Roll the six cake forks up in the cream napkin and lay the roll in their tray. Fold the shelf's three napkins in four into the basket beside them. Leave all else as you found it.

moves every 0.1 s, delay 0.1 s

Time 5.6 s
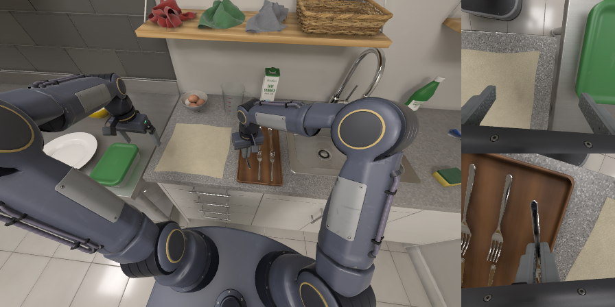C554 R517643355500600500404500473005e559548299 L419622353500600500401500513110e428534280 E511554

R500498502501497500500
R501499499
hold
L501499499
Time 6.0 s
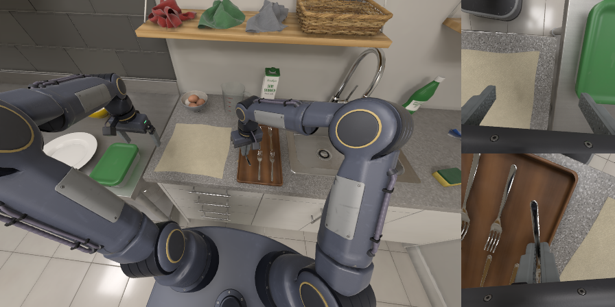C554 R516642356500600500405501468005e559549300 L419622353500600500401500513110e428534280 E511554

L502499499 B500501500
L504499499 B500502501
L506499499 B500504501
L508499499 B500505502
L509499499 B499507502
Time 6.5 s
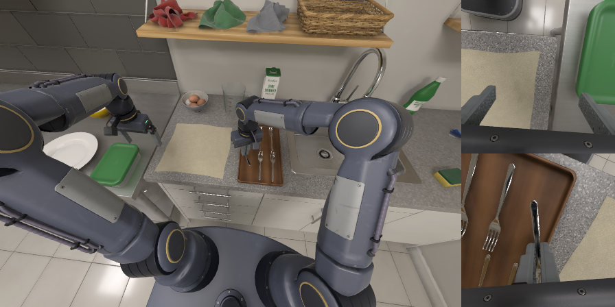C554 R516642356500600500405500468005e559549300 L420622353500600500401500513110e428534280 E511554

L511499499 B499509503
L513499499500501500500 B499510503
L514499499 B500511504
L516499499500501500500 B500512504
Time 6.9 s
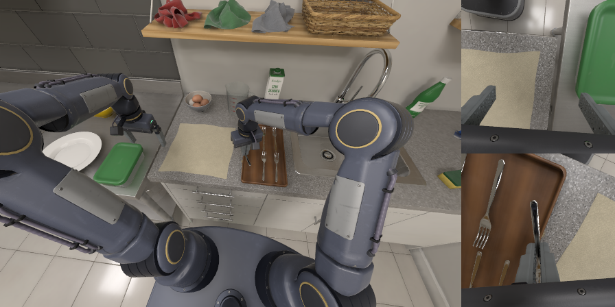C554 R516642356500600500405500468005e559549300 L425621353500600500401500514110e428534280 E511554

L518499500 B499513504
L519500499500501500500 B499514504
L520499498 B499515505
L521499499500501500500 B499516505
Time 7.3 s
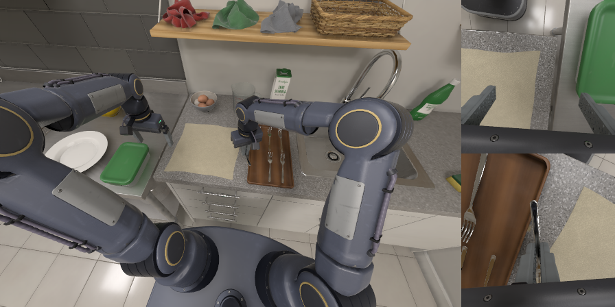C554 R516642356500600500405500468005e559549300 L432622353500600500401500515110e429534280 E511554

L521499499500501500500 B499517505
L521499499 B499517505
L522499499500501500500 B499517505
L522499499500502500500 B499517505
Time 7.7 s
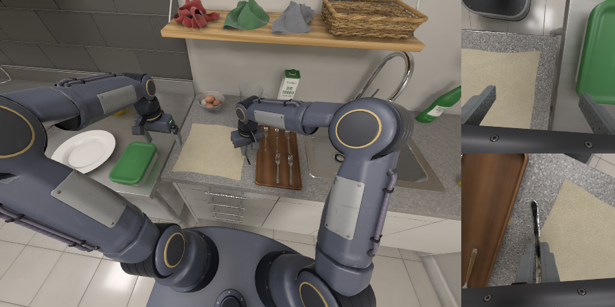C554 R516642356500600500405500468005e559549300 L440621353500600500401500516110e430534281 E511554

L522499498 B499517505
L521500498 B499516505
L521499498501501500500 B499516505
L520499498 B499516505
